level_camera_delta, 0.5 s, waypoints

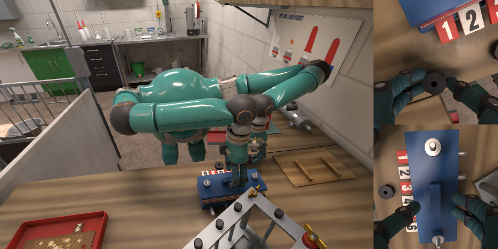R 119 447 329, 0 100 -3, 13 -3 -99, 44, tips 0 -31 145, 12 30 147, -12 30 147. L 216 510 455, 0 100 1, -95 0 32, 27, tips 0 22 145, 12 -21 147, -12 -22 147. Base. Camera 552, -3 60 80, 100 5 0

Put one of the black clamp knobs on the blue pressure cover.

R474480538502561500503t500499500i500502500m500502500 L524413472500403500485t500490497i500508498m500509498 B500500500
